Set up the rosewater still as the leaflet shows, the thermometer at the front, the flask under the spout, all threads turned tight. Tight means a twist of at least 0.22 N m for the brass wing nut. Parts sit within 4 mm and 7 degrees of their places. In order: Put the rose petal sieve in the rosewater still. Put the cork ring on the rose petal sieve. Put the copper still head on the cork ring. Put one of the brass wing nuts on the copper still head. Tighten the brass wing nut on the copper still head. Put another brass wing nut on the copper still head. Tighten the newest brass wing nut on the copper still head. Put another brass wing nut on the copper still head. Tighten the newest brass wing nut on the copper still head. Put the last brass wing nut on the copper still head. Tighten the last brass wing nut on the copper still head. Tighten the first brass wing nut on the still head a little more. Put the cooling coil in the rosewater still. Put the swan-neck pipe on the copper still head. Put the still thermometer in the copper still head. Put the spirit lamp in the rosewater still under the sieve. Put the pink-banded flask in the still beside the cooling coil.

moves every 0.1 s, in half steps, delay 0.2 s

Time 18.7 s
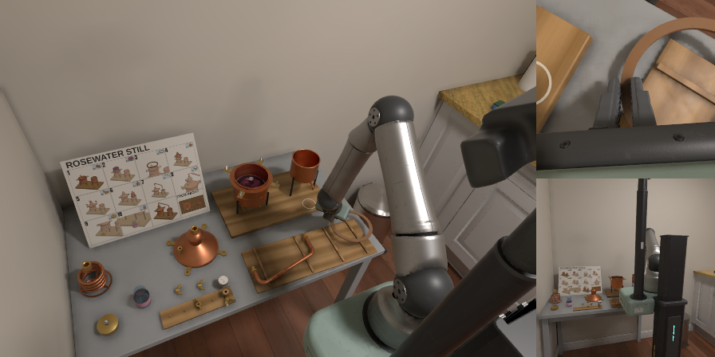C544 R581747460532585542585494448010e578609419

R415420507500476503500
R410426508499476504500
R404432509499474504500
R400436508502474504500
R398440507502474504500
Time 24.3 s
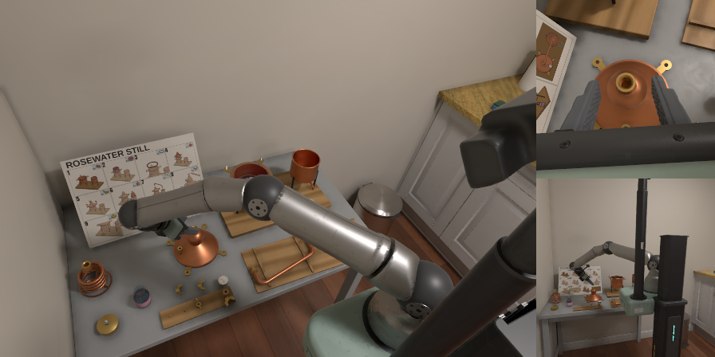C544 R457723421548575546569500427052e508640378

R510534510
R507518508
hold
R500500500
hold
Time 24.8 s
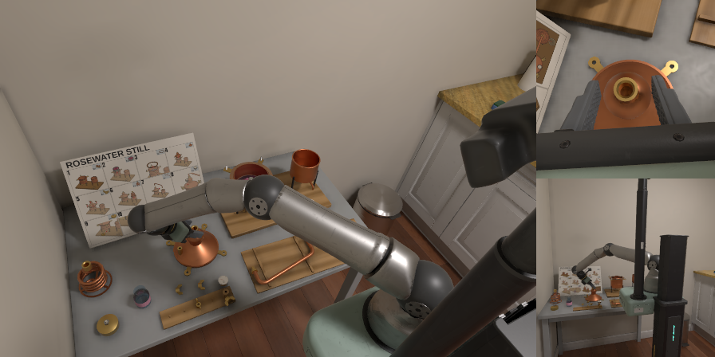C544 R460732424548575546569500428052e509643382

R500500500500500500460
R500500500500500500460
R500500500500500500465
hold
R500496500
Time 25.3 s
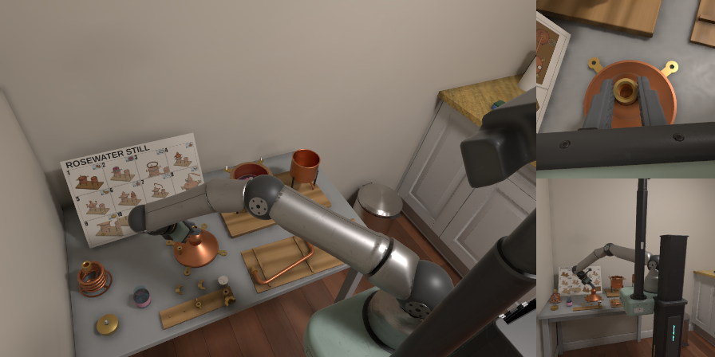C544 R460732424548575546569500428023e509643382

R500480500
R500456500
R502432501
R502414504500496500500
R506398512500488500500
R515386521500482500500
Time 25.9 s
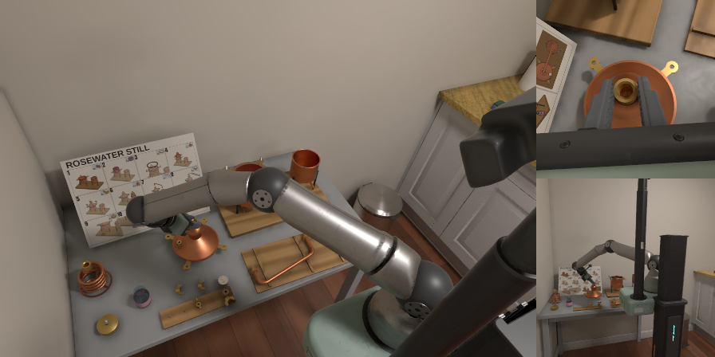C544 R460721424547575546570500428023e510637382

R525386530500474500500
R533392539500468500500e567400510
R541400549500462500500
R548408560500458500500
R555420567501452498500
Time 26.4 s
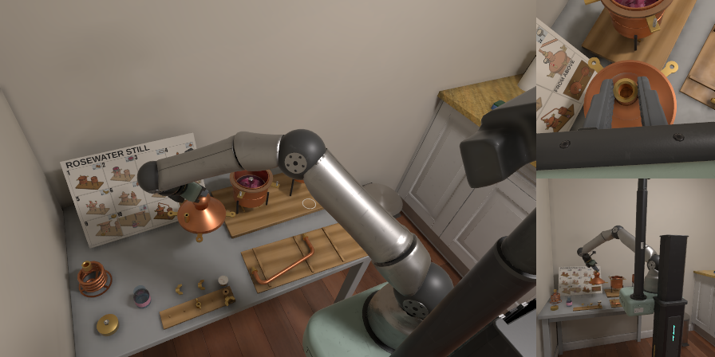C544 R466692432534576556585500448023e524611382

R560434574501448498500
R565448577500446500500
R567462578500444500500
R567478578501442498500
R566496576501442498500
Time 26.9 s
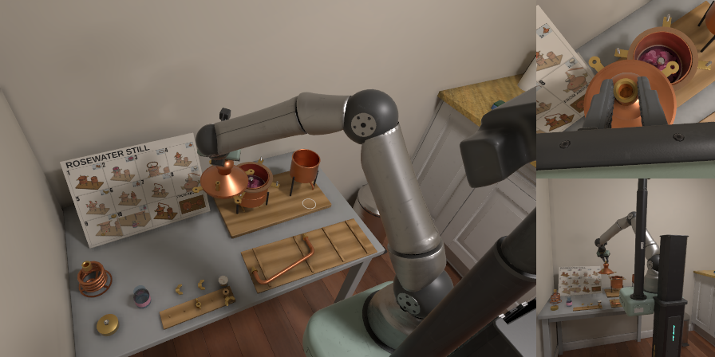C544 R483673453503575566600500495023e551588383

R562516570500442500500
R557534561500446500500
R538548543500460500500
R521550523500476500500
R507532508498490499500
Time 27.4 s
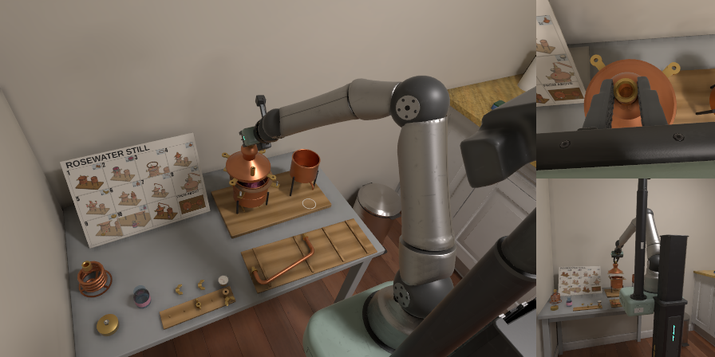C544 R500677472469575558588500547023e573581388

hold
R500498500500500500500
hold
R500500500
R501510498502494501500
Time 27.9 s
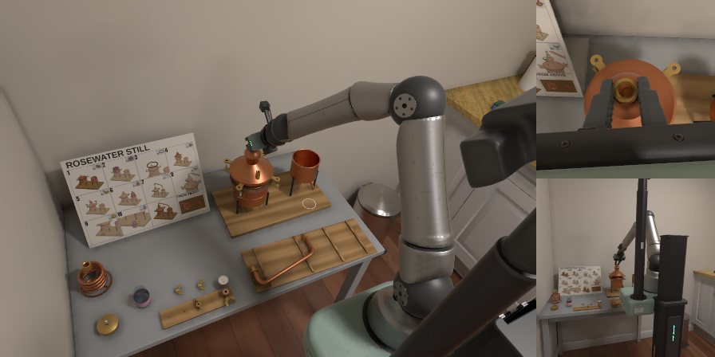C544 R501683473465576555584500554023e575584392

R500522497502488501500
R501522498500490500500
R501518498
R501514498
R500512497
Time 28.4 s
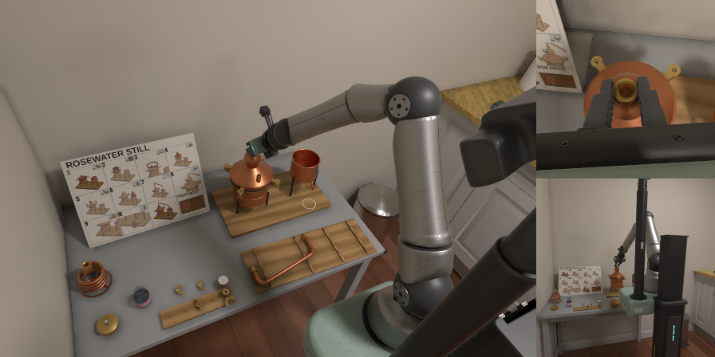C544 R501688473461575553580500559023e574585393

R501506498
hold
hold
R500502500500500500517
hold
